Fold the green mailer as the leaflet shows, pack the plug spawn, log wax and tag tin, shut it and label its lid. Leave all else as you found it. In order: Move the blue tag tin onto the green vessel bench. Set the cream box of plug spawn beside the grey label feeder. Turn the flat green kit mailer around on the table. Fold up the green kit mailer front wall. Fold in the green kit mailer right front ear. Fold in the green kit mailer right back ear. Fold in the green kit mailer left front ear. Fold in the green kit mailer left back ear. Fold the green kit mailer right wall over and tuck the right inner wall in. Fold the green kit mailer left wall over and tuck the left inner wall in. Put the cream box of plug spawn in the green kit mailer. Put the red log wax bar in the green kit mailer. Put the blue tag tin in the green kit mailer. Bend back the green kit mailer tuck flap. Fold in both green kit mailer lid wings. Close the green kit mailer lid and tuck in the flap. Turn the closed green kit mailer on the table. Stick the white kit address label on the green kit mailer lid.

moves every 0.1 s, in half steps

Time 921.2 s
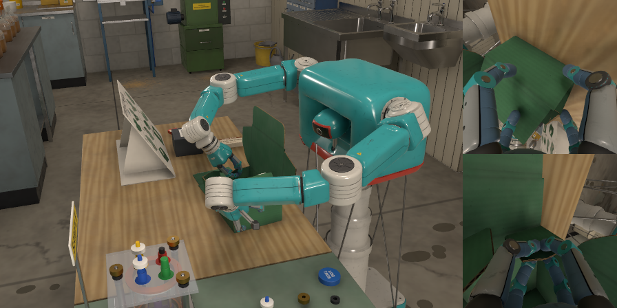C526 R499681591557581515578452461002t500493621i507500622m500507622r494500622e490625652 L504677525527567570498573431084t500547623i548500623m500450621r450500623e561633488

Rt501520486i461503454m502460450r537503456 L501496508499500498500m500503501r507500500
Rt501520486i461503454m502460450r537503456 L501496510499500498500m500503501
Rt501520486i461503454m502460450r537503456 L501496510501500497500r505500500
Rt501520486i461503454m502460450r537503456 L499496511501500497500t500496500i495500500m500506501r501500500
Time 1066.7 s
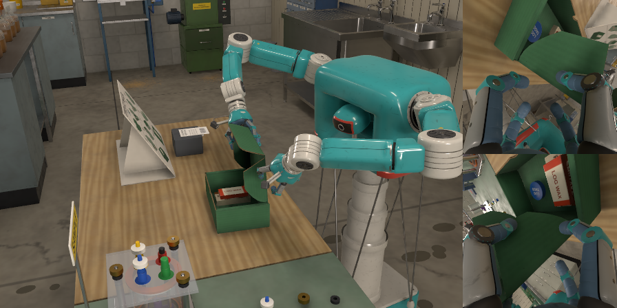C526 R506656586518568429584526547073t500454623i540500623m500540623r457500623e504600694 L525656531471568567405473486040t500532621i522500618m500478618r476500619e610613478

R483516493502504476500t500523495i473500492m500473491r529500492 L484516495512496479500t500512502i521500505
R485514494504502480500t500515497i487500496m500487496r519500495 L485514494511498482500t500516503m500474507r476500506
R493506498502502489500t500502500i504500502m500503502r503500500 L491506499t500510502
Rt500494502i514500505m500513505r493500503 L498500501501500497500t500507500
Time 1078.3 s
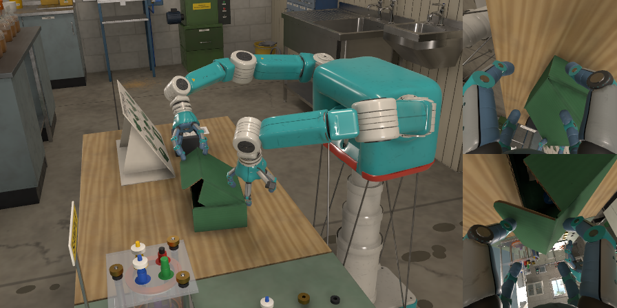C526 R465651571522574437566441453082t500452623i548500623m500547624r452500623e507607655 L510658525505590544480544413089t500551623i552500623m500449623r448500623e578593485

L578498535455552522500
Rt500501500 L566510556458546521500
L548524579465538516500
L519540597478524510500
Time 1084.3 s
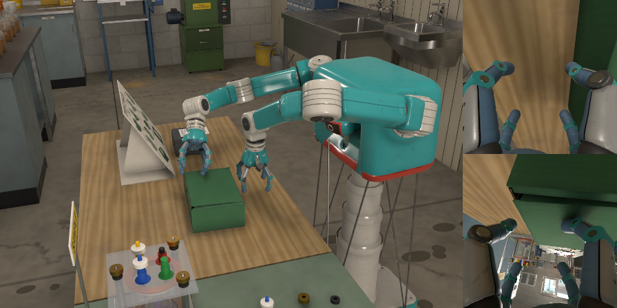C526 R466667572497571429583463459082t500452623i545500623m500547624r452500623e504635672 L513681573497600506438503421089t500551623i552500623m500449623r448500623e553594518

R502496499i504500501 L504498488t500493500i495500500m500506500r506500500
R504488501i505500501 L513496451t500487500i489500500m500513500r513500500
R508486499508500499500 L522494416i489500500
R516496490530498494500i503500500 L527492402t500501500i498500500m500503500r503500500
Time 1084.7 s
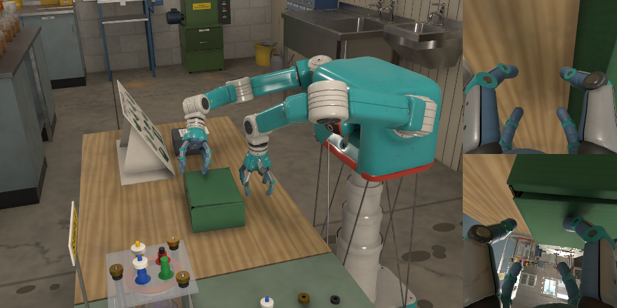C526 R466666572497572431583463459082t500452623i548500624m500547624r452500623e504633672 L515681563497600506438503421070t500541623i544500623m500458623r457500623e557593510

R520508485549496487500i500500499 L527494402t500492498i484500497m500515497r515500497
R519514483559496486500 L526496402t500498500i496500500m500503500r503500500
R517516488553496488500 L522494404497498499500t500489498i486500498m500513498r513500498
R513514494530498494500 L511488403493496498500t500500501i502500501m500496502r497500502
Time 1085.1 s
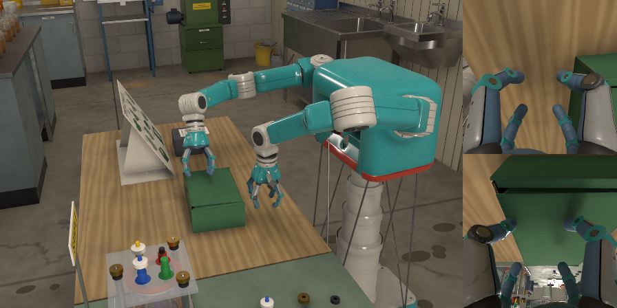C526 R470669570507593463582473449082t500452623i548500623m500547624r452500623e507622650 L520680542497600506439503421058t500537623i535500623m500466622r465500622e568592495

R506514500 L498486403488494496500m500496501r497500501
R501516502 L489484407485492494500t500504501e520492485
R501514502 L488486415485492494500m500497500
R500508500500500500500 L494490451
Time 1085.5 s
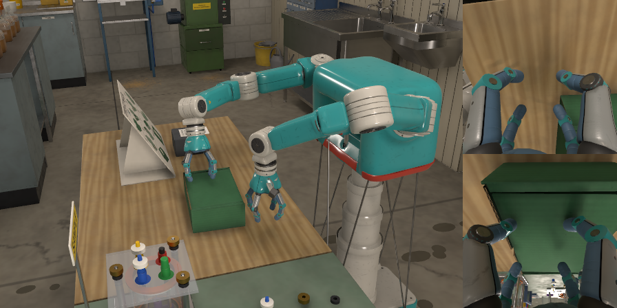C526 R471671570508594467581475448082t500452623i548500622m500547624r452500623e509622647 L519678521500600496443497418062t500538623i537500623m500462623r463500623e574590490

L499496485497498499500i501500500
Ri501500502
hold
R498502501i502500502 L499498503
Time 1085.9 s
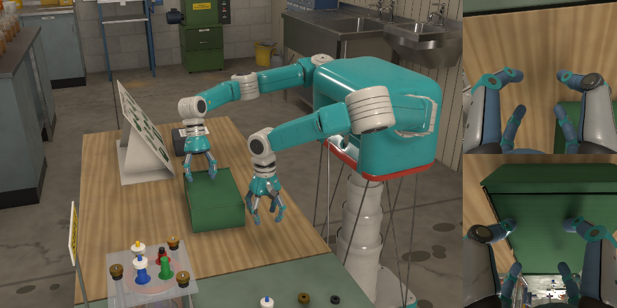C526 R471672570508594468581475448082t500452623i547500622m500547624r452500623e509622646 L519677519501600495444496418063t500538623i538500623m500462623r462500623e574591490

R500490500 L490498501
R499476498 L481498500
R500464500 L479498501
R503464508499490504500i500500499 L481498500
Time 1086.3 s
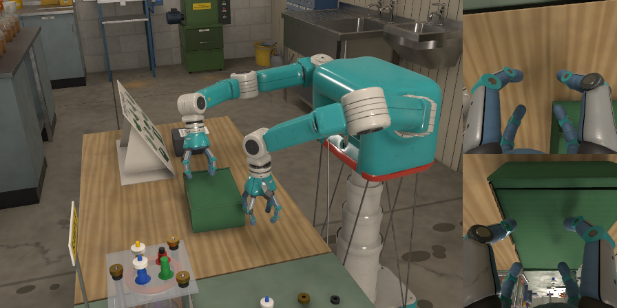C526 R470668570508594467581475448082t500452623i549500624m500547624r452500623e509620647 L515678519501600495444497418063t500538623i538500623m500462623r462500623e572592491

R504482530501462510500i499500499 L481498500
R505498551505438515500 L481498500
R507504563507428519500 L480498503
R509502563507426519500 L481498500
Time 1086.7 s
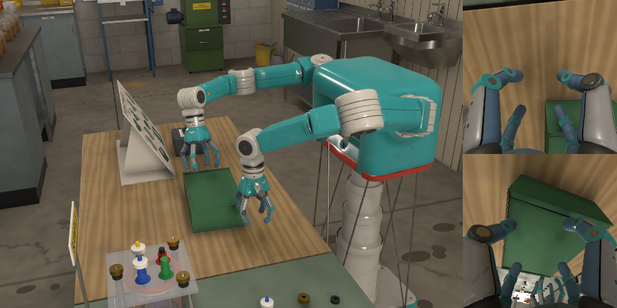C526 R471666580510596474597485483082t500452623i548500623m500547624r452500623e506619654 L511678519501600495444497418063t500538623i538500623m500462623r462500623e569593493

R508502561507426519500 L481498500
R508502561507426519500 L481498500
R508502561507426521500 L481498500
R508502561509426520500 L481498500
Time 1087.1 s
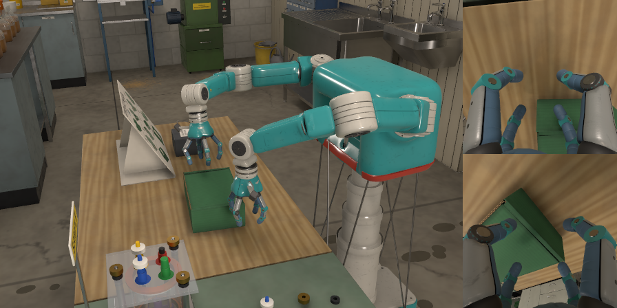C526 R473667593508598484593498537082t500452623i548500623m500547624r452500623e504619665 L506678519501600495444496418063t500538623i538500623m500462623r462500623e567595495

R510504560508426518500 L481498500
R511510556506430517500 L481498500
R507528540505444513500 L481498500
R507542519503462509500 L481498500498500501500
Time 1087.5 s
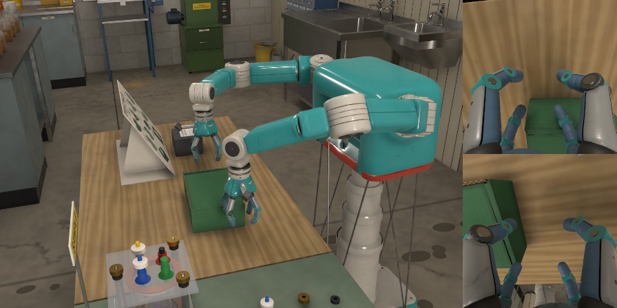C526 R474671604503600492563505577082t500452623i548500623m500547624r452500623e503620675 L502678519501600495444496418063t500538623i538500623m500462623r462500623e564597498

R506550500502482506500 L480500498
R504544492501494502500 L483500500
R502524495 L492498501
R503504497
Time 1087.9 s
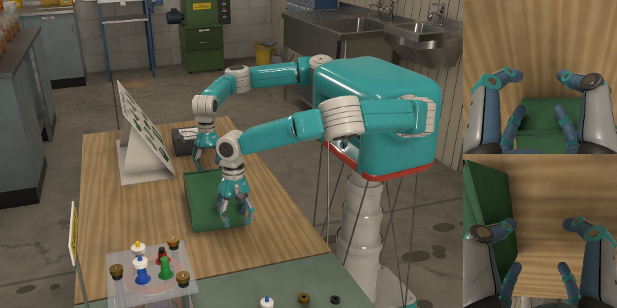C526 R475680604501600493556505583082t500452623i548500623m500547624r452500623e503624675 L498679519501600494444496418063t500538623i538500623m500462623r462500623e562599500

hold
hold
hold
R502496493 L496496508
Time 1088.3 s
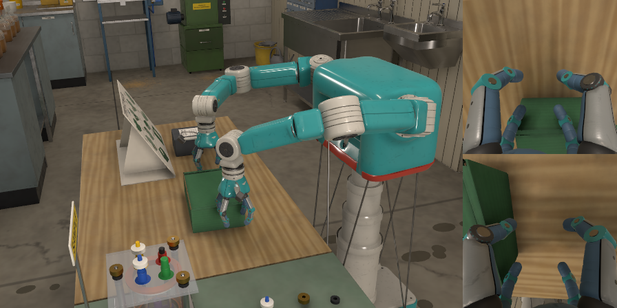C526 R475680604501600493556505583082t500452623i548500623m500547624r452500623e503624675 L498679519501600494444496418063t500538623i538500623m500462623r462500623e562599500

R502496489 L493496515
R502498489 L493496517
R502498489 L494498515
R505496490 L496498514
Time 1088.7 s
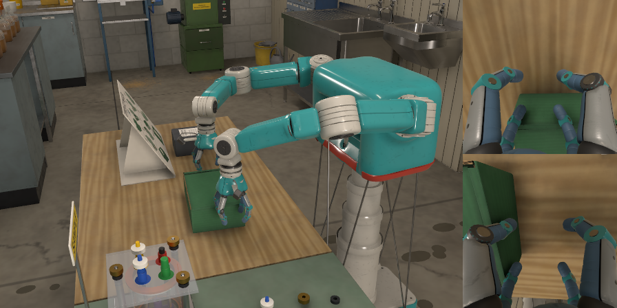C526 R475680602501600493556505582082t500452623i548500623m500547624r452500624e503624672 L496679522501600494444496418063t500538623i538500623m500462623r463500623e560599502

R508496491500502500500 L497498516502502499500
R526498495500510500500r496500499 L496498514502512499500r498500500
R549498500500520500500r494500499 L495498510500524500500
R562500502500524500500r490500499 L494500508500530500500m500497501r494500501
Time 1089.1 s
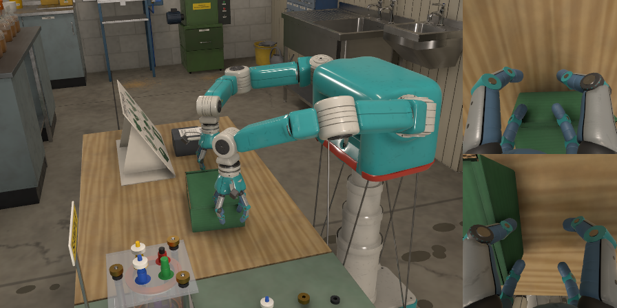C526 R478680602501600493560505580082t500452623i548500623m500547624r460500623e503624674 L495678522501600494439496421061t500538623i538500623m500464623r467500623e559600503

R564500501500524500500r488500499 L494502508500530500500m500496501r493500501
R561498500499526498500r486500499 L492504507499530498500r492500501
R561498498499528498500r485500499 L488504508499532498500m500496500r491500501
R560498496500528500500r485500499 L484504510499532498500m500496500r490500501
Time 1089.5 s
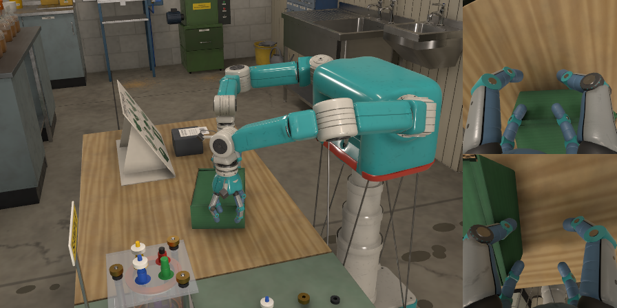C526 R493680603500600493574505567082t500452623i548500623m500547624r457500623e503625678 L493678522499600495422496437062t500538623i538500623m500463623r467500623e558601503

R561496494500528500500r485500499 L485504512500530500500r489500501
R561496492500530500500r485500499 L486506515500530500500r488500501
R560496490499530498500 L485506518497532499500m500496500r488500501
R557496487497530499500r487500499 L484504520497532499500r487500501
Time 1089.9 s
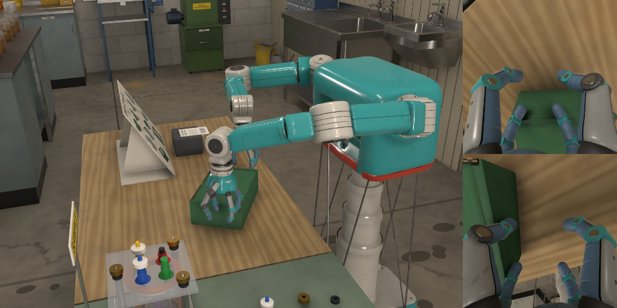C526 R505680602498600494586505551082t500452623i548500623m500547624r452500623e503625678 L489678523498600495411496455062t500538623i538500623m500463623r466500623e556604506

R556496485498532501500 L484506522499532498500r486500501
R555494483500532500500 L485506524499532498500
R555494481499532498500 L486506528500532500500m500495501r485500501
R554496479499534498500 L487506530500532500500
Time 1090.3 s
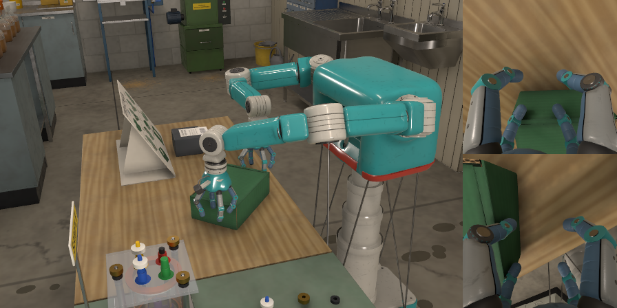C526 R518681599497600494595505532082t500452623i548500623m500547624r450500623e503626674 L484678526497600495403496475062t500538623i538500623m500463623r465500623e554606510

R554496477500534500500r491500499 L488506532499530498500r485500501
R551494476500534500500 L488506532499530498500r485500500
R550496472497536499500 L488506534497532499500m500495500
R547496471497536499500r492500499 L489506536497532499500r486500500
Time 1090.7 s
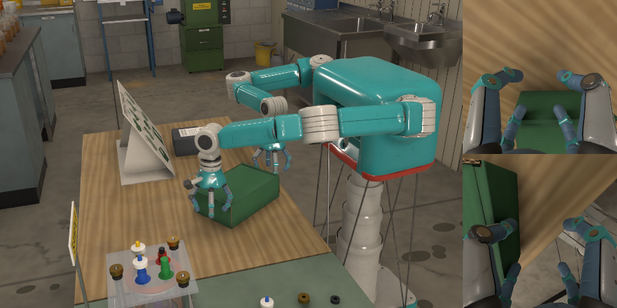C526 R529681595496600495599505510081t500453623i548500623m500547624r450500624e504628665 L480678531496600496400496496062t500538623i538500623m500462623r462500623e551608515

R546494469500536500500r493500499 L490506537499532498500
R545494465500538500500 L492506539500532500500
R542496462500538500500r494500499 L492506539498532501500
R540496463500538500500t500499500 L493506541498530501500
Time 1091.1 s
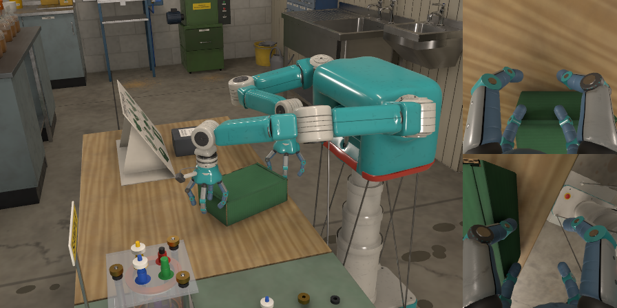C526 R539680589494600496599505488082t500453623i548500623m500547624r450500624e507629653 L478678536496600497401496516062t500538623i538500623m500462623r460500623e549610521

R536496464499536498500e521514450 L494506538499528498500r489500500
R521496476498524501500r494500498 L500506525499518498500r491500500
R505496490498512501500 Lr493500500
Rr495500499 L504506507498504501500r494500500
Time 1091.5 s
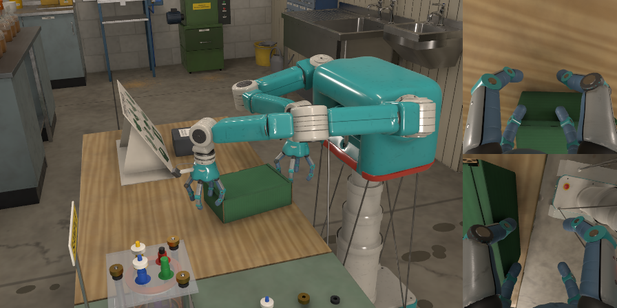C526 R545680583494600497595505470082t500452623i548500623m500547624r452500623e510631646 L476678542496600498405497530063t500538623i538500623m500462623r457500624e547611525

Lr495500500
L501504504r496500500
R501494502 L490502497r497500500
R508492506 L480492490
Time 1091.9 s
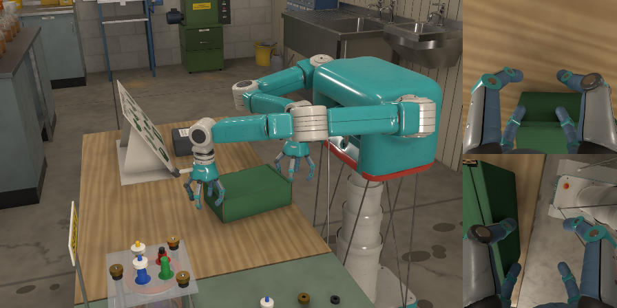C526 R545680583494600497595505469082t500452623i548500623m500547624r450500623e510631646 L475678542496600497405497532065t500538623i538500623m500460623r456500623e547612527

R513492508 L488460483r501500500
R516486509t500504500i496500500m500496499r503500500 L505430479501498502500m500502500r505500500
R510456509t500512500i488500500m500488500r513500501 L524420473501488502500m500503500r506500500
R500426513500498500500t500512500i488500500 L540428469500476500500m500504500
